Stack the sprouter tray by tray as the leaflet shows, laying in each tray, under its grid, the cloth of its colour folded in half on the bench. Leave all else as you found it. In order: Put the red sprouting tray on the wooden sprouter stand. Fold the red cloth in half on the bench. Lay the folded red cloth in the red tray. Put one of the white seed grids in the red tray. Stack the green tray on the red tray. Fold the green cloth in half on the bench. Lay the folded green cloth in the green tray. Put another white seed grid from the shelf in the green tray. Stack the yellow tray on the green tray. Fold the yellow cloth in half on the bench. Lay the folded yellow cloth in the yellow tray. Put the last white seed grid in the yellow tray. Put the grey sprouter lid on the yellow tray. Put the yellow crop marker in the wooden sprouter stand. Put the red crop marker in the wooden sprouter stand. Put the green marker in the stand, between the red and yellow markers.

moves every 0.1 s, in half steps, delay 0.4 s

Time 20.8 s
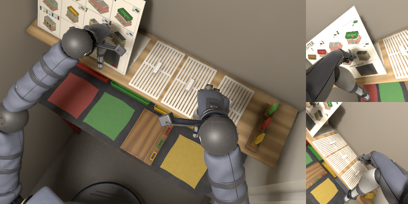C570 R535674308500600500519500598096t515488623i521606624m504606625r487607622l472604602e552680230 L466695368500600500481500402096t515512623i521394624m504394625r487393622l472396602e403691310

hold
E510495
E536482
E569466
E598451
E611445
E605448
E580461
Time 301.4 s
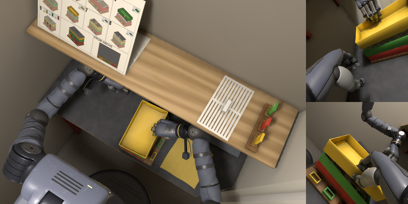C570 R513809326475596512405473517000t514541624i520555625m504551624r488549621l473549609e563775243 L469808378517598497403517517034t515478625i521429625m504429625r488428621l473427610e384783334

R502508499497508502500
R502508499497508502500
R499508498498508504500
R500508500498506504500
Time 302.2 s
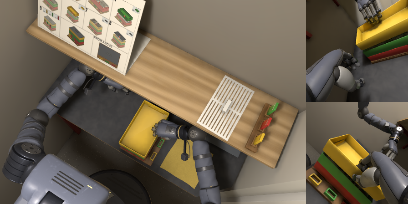C570 R513811326473596511407471524000t514541624i521555625m504551624r487549621l473550609e563776241 L470808378517598497403517517034t515478625i521429625m504429625r488428621l473427610e384783334

R501508502498502501500
hold
hold
Rt502525489i499481492
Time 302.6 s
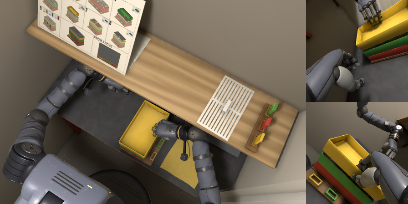C570 R513812326473596510408471526000t514541624i521555625m504551624r487549621l473550609e563776241 L469808378517598497403517517034t515478625i521429625m504429625r488428621l473427610e384783334

hold
hold
R500502500
R500506500
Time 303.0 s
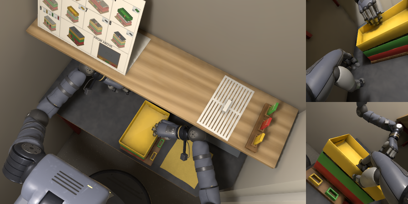C570 R514813326473596510408471527000t514541624i521555625m504551624r487549621l473550609e562777241 L470808378517598497403517517034t515478625i521429625m504429625r488428621l473427610e384783334

R500508500
R499508498500502500500
R499506498
R500506500
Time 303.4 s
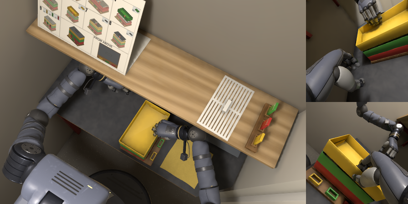C570 R514813326473596510408471527000t514541624i520555626m504551624r487549621l473549609e562777241 L470808378517598497403517517034t515478625i521429625m504429625r488428621l473427610e384783334

R500504500502500499500
hold
hold
Rt501519492i500485494m501493496
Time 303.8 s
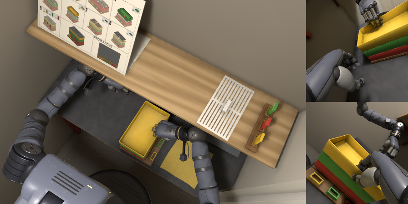C570 R514815326473596510408471528000t514541624i520555626m504551624r487549621l473549609e562777241 L469808378517598497403517517034t515478625i521429625m504429625r488428621l473427610e384783334

Rt500507498i500495498m500498499r500499500
Rt500499500i500501500m500501500r500501500l500501500
Rt500498500i500502500m500502500r500502500l500503500
Rt500497500i500503500m500503500r500504500l500504500
Rt500496500i500504500m500504500r500505500l500505500
Rt500487500i500511499m500513500r500516500l499514500
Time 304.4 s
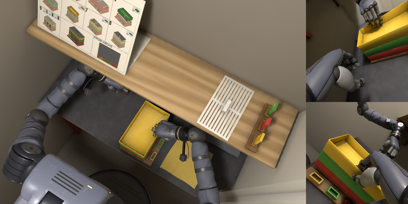C570 R513815326474596511408472528000t514540624i519555626m503552624r487549622l473549609e562777241 L469808378517598497403517517034t515478625i521429625m504429625r488428621l473427610e384783334

Rt500486500i501512500m500514501l499518500
Rm500512501r501511500
Ri501504500r500507500l500509500
Rt501499500m501502500
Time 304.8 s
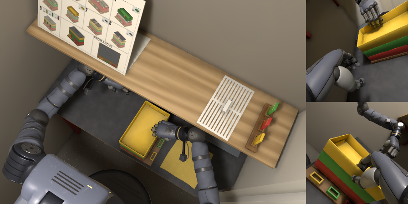C570 R514815326474596511408472528005t514537624i519558626m503555625r487553621l473553609e562778241 L469808378517598497403517517034t515478625i521429625m504429625r488428621l473427610e384783334

Rr500503500
hold
hold
hold
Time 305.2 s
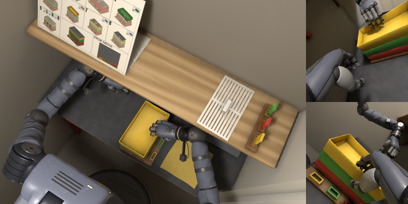C570 R513815326473596511408472528031t514524624i520570626m503570625r487568621l472572609e562778241 L469808378517598497403517517034t515478625i521429625m504429625r488428621l473427610e384783334

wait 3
R500498500
R500490500
R500478500498500501500e511488503
R502462499
R502454499498502501500
R500458500
R500470500
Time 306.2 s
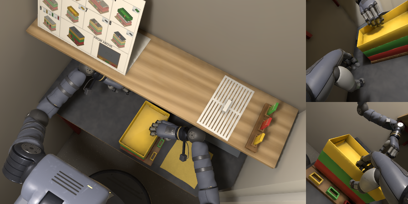C570 R513815326473596511408472528031t515524624i521570625m504570625r488570621l472572609e562777241 L469808378517598497403517517034t515478625i521429625m504429625r488428621l473427610e384783334

R500484500
hold
R500500500
hold
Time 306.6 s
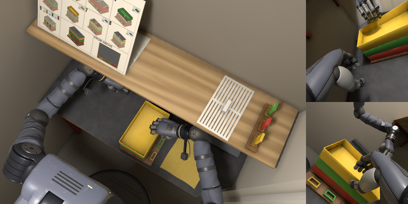C570 R514806326473596510409471529031t515524624i521570625m504570625r488570621l472572609e565774241 L470808378517598497403517517034t515478625i521429625m504429625r488428621l473427610e384783334

hold
Re485518497
Re468536500
Re459544501
Re456544504
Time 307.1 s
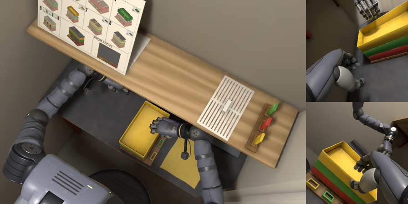C570 R514804326473596510409471529031t515524624i521570625m504570625r488570621l472572609e565773242 L469808378517598497403517517034t515478625i521429625m504429625r488428621l473427610e384783334

Re453542506
Re457534506
hold
hold
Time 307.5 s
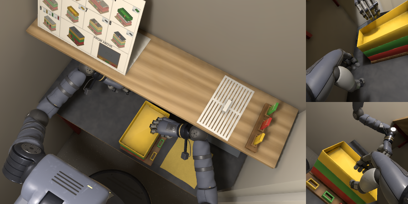C570 R514804326473596510409471529031t515524624i521570625m504570625r488570621l472572609e559780242 L469808378517598497403517517034t515478625i521429625m504429625r488428621l473427610e384783334

hold
R510500497501502502500t500493500i500506500m500507500r500507500l500507500 L490500483500504500500t500506500i500494500m500494500r500494500l500494500
R519498493501504502500t500485500i500515500m500515500r500514500l500515500 L481498463500506500500t500515500i500486500m500485500r500486500l500485500
R532498488499508503500t500479500i500521500m500521500r500519500l500519499 L472496440500510500500t500520500i500481500m500481500r500481500l500483499
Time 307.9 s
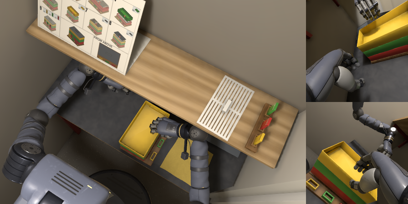C570 R514804326473596510409471529031t515524624i521570625m504570625r488570621l472572609e552786243 L469808378517598497403517517034t515478625i521429625m504429625r488428621l473427610e384783334

R542498485500510504500r500516500l500514498 L469492423500514500500i500485500m500485500
R553500483500510504500 L472490412500516500500l500494498
R559502487499510503500 L480488410499516503500
R566514487498512497500 L495480411500514504500
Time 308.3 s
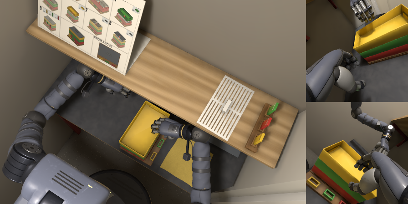C570 R516804326472595511410470531049t515515625i521579626m504580625r487579622l472583610e552786241 L467808373517598497404517520052t515486625i521420625m504419626r488419622l472416610e381784332

R571528487496514493500 L505472414502514508500
R571540487495514491500 L520470415503512510500
R569546488495512491500 L532470419503512510500
R560544488496510489500 L546478425502510508500e552518509
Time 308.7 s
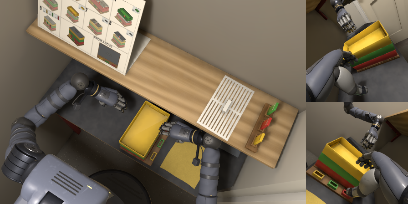C570 R528804323471595513413468538074t515502624i521592625m504592625r487592622l473590609e555785236 L462805354516599495406516531075t515498625i521408625m504408626r488408621l472407608e371784325

R551540489496508489500 L558486432501506506500e567524508
R541536490494506490500 L568492438501504506500e579524509
R533532490495504491500 L575494445500504504500
R527528491495504491500 L580496451500504504500
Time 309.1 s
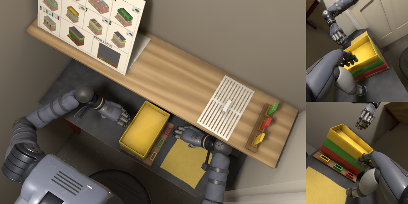C570 R543813320478597512416475547075t515502624i521592625m504592625r487592622l473590609e558783231 L466799336509600497409509540076t515499625i521408625m504408626r488408621l472407608e372784326

R523526491495504491500 L581496456502502503500
R518524492495504491500 L583496456502502503500
R516522491495504491500 L584498458502502503500
R514522492495504491500 L582498457502502503500
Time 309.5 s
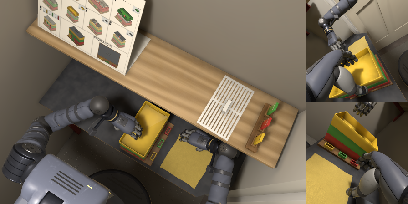C570 R552821317485598509416483551075t515502624i521592625m504592625r487592622l473590609e559782229 L481798324504600498410505543076t515499625i521408625m504408626r488408621l472407608e389789328

R511520496496504493500 L581498456501504502500e578482510
R508518498497502495500 L581504456e566468526
R506516499497500495500 L579512457e563474512
R506516499497500495500 L576522456500502500500
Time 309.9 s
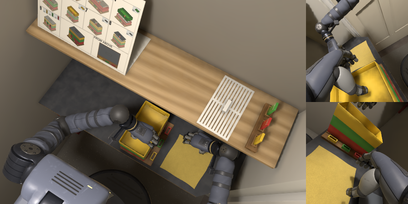C570 R556826315492599506417490555075t515502624i521592625m504592625r487592622l473590609e560782228 L499797314501600499410501544076t515499625i521408625m504408626r488408621l472407608e409790329

R506514499498500497500 L575528454
R503512498498500497500 L573534458501502497500
R503512498498500497500 L569542460501502497500e549492476
R502514499498500497500 L564554463499502498500e543478498
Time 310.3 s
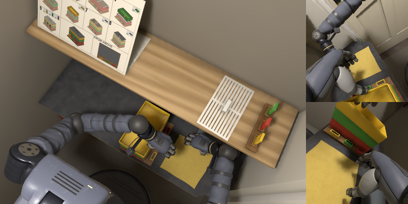C570 R558830315496600503417495556075t515502624i521592625m504592625r487592622l473590609e560782228 L516799305499600500411500546076t515499625i521408625m504408626r488408621l472407608e425785331

R501514502498500497500 L557562467499502498500e538466513
R501514502 L546572476499502498500e531466517
R500512500 L536582482499502498500e525470515
R499512498 L523588489499502498500e520476511
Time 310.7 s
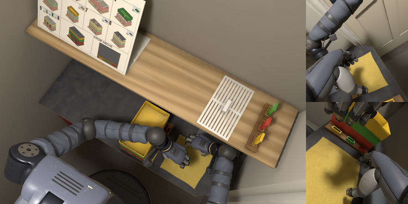C570 R559832314498600501417498556075t515502624i521592625m504592625r487592622l473590609e560782228 L530806297499600500412499547076t515499625i521408625m504408626r488408621l472407608e438784326

R500510500 L516586491e516488500
R500508500 L507572496e507504489
R500506500 L502554499499500498500
L500528500
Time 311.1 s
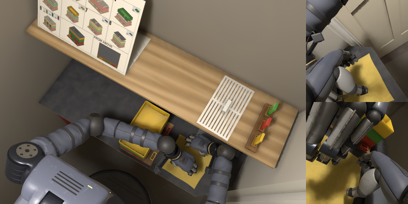C570 R560836314499600501417499556075t515502624i521592625m504592625r487592622l473590609e559782229 L541823290499600500413499549076t515499625i521408625m504408626r488408621l472407608e446777328

hold
hold
hold
R498506501 L500506500
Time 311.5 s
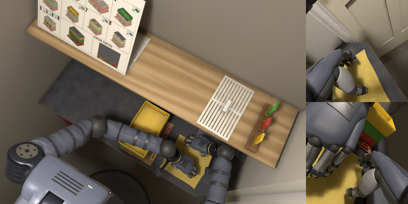C570 R560838314499600500417499556075t515502624i521592625m504592625r487592622l473590609e559783229 L543837289500600500413500550076t515499625i521408625m504408626r488408621l472407608e448777326

R497512499 L500514500
R497522499 L500522500499500498500
R498526501 L502526499
R498524501 L500524500
R499516498 L500516500
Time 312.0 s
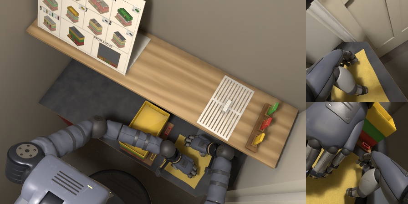C570 R560838314500600501417499556075t515502624i521592625m504592625r487592622l473590609e558783229 L543838289500600500413500550076t515499625i521408625m504408626r488408621l472407608e448777326

R499510498 L500510500
hold
hold
hold
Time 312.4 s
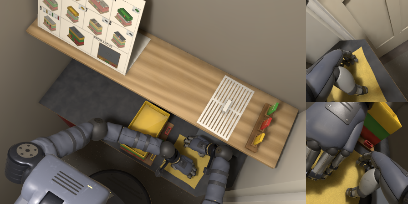C570 R559843314499600500417499556075t515502624i521592625m504592625r487592622l473590609e557784230 L543843289501600499413501550076t515499625i521408625m504408626r488408621l472407608e448779324

R500500500
R500504500 L500504500
R500508500 L500506500
R500510500 L500508500
R500510500 L500508500
R500512500
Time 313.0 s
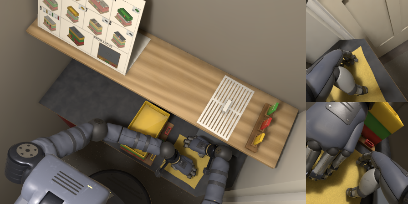C570 R559844314500600501417499556075t515502624i521592625m504592625r487592622l473590609e557784230 L543844289501600499413501550076t515499625i521408625m504408626r488408621l472407608e448779323

R500512500498498501500 L498508501t500499500
Rm499501501
R502510499498500501500t499501500 L498510501m501499500
Rm499502501
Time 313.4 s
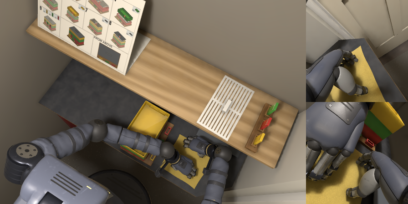C570 R559845315500600501417499556075t515501624i521592625m504591625r487592622l473590609e556785231 L543845289501600499413501549076t515499625i521408625m504409625r488408621l472407608e448780322

hold
Rt499502500 Lt501498500
Rm499502501
Rt499507500i500495500m500495500r500495500l500496500 Lt500494500i500506500m501505500r500505500l500505501
Rl500496500 L500508500
Rr500495500l499497500 Lm500505500r500505500l500505501
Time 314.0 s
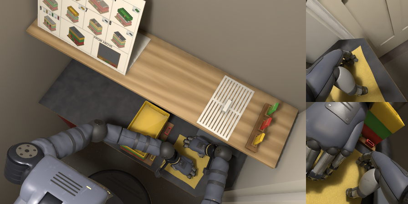C570 R559845315499600501417499555075t515501624i521592625m504591625r487592622l473590609e556785231 L543845289501600500413501549076t515499624i521408625m504408625r488408621l472407608e448780322

Rt500502500i500495500m500499500r500495500l499501499 Lt500498500i500506500m500505500r500505500l500507500
R502508499r500495500 Lm500505500r500505500
Ri500495500r500495500l499505498 Li500505500r500505500l500506500
Ri500495500r500495500l499508498 Li500505500m500505500r500505500l500506500
R501510497r500495500 Li500505500r500505500l500506500
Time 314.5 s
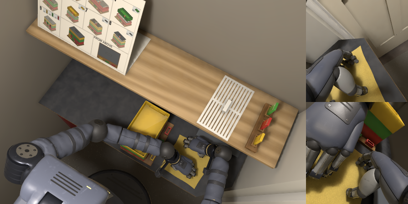C570 R559845315499600501417499555073t515502624i521588625m504591625r487587622l474583611e556785231 L543845289501600500413501549073t515499624i521413625m504409625r488413621l472412609e448780322

Ri500495500r500495500 L497510502i500505500m500505500r500505500l500506500
Rr500495500 L499510503501500502500i500505500m500505500r500505500l500506500
Rr500495500 Lr500505500l500506500
Rr500495500 L498510504i500505500m500505500r500505500l500506500
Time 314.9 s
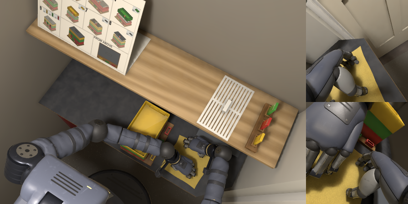C570 R559845315499600501417499555072t516501624i521586625m504591625r488582622l473585610e556785231 L544845289501600499413502550071t514499624i521417625m504411625r488419621l472420609e448780322

Rt500505500i501499500r500507500 Li500505500m500505500r500505500l500505500
R502510499t500510500i500496500m500498500 Lr500505500l500505500
Rt500515500i500494500m500497500 Lm500505500r500505500l500505500
Rt500515500i500492500m500496500 Li500505500r500505500l500505500
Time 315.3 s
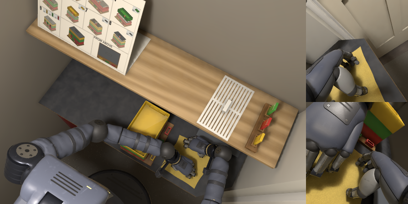C570 R559845315499600501417499556072t515501624i520586625m504590625r488575622l472591609e556785231 L544845289502600500413502550067t514499624i521419625m504414625r488426621l472429609e449780322

Rt500515500m500495500r500499500 Lm500505500r500505500l500505500
Rt500514500i500492500m500495500 L498512504i500505500r500505500l500505500
Rt500513500i500492500r500497500 Lm500505500r500505500l500505500
Rt500513500i500492500m499496501 Li500505500r500505500l501505500
